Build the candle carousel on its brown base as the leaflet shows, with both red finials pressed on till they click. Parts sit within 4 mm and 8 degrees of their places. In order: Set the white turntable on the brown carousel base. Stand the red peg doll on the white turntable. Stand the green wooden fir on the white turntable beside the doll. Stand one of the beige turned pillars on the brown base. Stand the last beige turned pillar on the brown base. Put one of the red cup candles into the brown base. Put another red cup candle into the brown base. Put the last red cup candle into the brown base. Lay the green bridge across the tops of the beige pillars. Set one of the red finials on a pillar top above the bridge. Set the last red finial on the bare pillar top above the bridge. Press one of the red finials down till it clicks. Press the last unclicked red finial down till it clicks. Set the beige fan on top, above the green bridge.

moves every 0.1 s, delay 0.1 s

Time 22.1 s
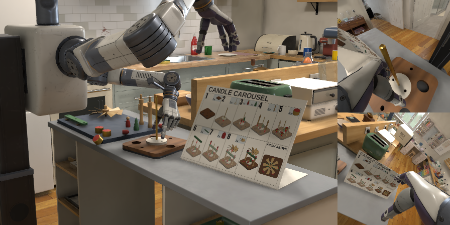C513 R533533597500600500580500560096t515488623i521606624m504606625r487607622l472604602e487521512 L489622691460592493463491592067t515509624i515398625m506457574r490460566l479460559e422570731

L497480508499482499500
L496480508499479499500
L495481508499479499500
L495481508499479499500
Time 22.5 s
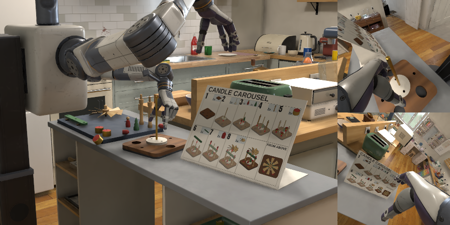C513 R533533597500600500580500560096t515488623i521606624m504606625r487607622l472604602e487521512 L488615693464592483442492581067t515509624i515398625m506457574r490460566l479460559e415568737

L496481508500479499500
L496481507500479498500e473491516
L495481507500479498500e473489516
L495481508499479499500
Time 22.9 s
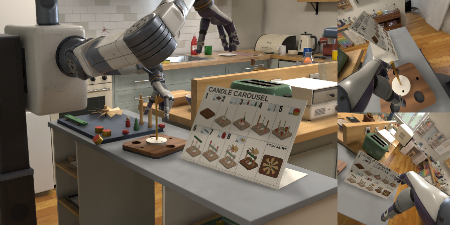C513 R533533597500600500580500560096t515488623i521606624m504606625r487607622l472604602e488521512 L486607696474593473419494558067t515509624i515398625m506457574r490460566l479460559e401565745

L495482507499479499500
L495481507500479499500
L495481507500479498500
L495481507500479498500
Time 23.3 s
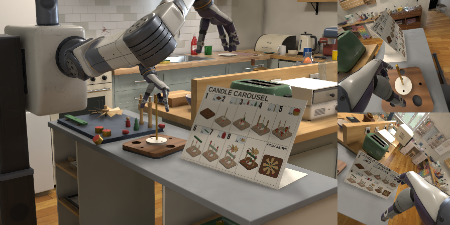C513 R533533597500600500580500560096t515488623i521606624m504606625r487607622l472604602e487521512 L484599699484593467406496533067t515509624i515398625m506457574r490460566l479460559e392561750

L495481507500479499500
L495481507501479499500
L495481506501479499500
L495482508501480499500
